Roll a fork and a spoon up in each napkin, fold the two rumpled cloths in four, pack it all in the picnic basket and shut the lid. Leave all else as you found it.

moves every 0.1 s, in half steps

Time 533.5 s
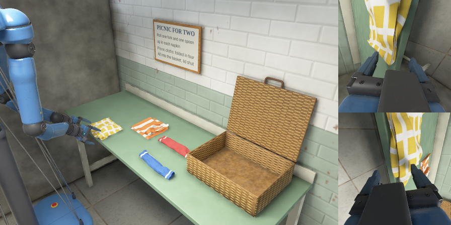C528 R372736616553564555545423546087e335655516 L348736644559564549451577459087e246655609

R504532503 L503530505
R504524503 L502524502
R502518502 L504518503
R502514502 L502514502
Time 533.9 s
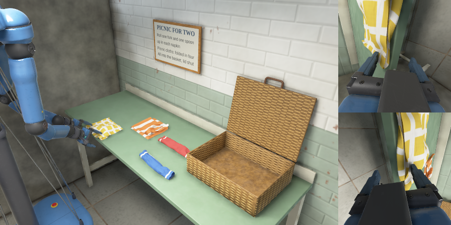C528 R373742617553564555545423546087e335656520 L349742645559564549451577459087e250656609

R502512500 L502512500
R500508500 L502508500
R500506500 L500504500
L500502500
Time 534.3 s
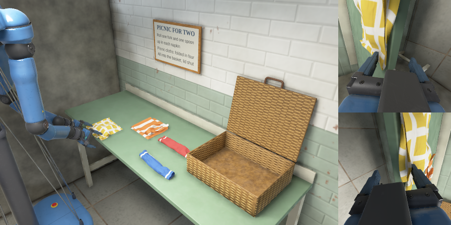C528 R373743617554564555545423546088e335656522 L349743645559564549451577459087e252656609

hold
hold
R500504498 L500502500
L498504500
R497504495 L495504495
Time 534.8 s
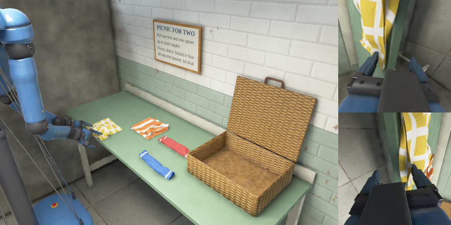C528 R373743617554564555545423545088e335656522 L349743645559564549451577459087e252656609

R491504491 L489502492
R490504488 L487502490
R490504488 L488502488
R490504488 L488502488
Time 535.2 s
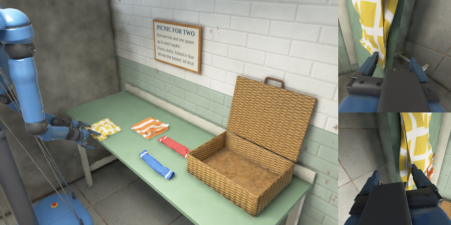C528 R371743615554564555545423545088e336656520 L346743642559564549451577459087e250656610

R490504488 L487502490
R490504488 L487502490
R488502488 L488502488
R488502488 L488502488
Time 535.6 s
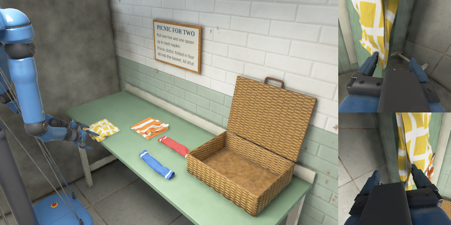C528 R369743613554564555545423545088e336656518 L344743640559564549451577459087e248655610

R490504488 L487502490
R490504488 L486502488
R490502488 L488502488
L493502495
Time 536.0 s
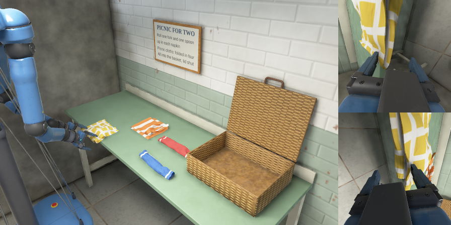C528 R366743611554564555545423545088e337655516 L341744638559564549451577459087e245655611

hold
L500502500
hold
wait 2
R504502501503500496495 L502500502505500497495
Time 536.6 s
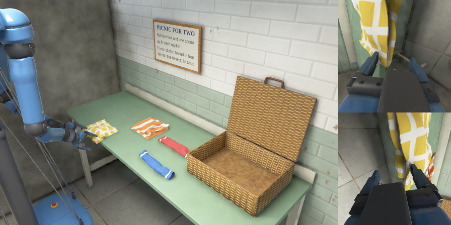C528 R366743611554563556544423545088e337655516 L341744638559563549451577460087e245655611

R506502503507500491500 L505500505507500491500
R505500505510500489500 L509498505510500487500
R507498507512500488500 L509496505512500486500
R507494507514500486500 L507494507512500486495
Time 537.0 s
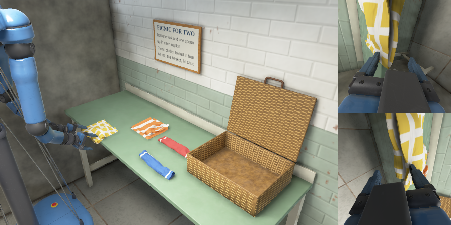C528 R368743612559553561537415538083e337656519 L343743639565553554459585466078e248655612

R507492507512500488495 L507492505510500487500
R505490507507500493500 L506490503507500491495
R503490505505500497495 L504490503505500495500
R504488503 L503490505503500496495
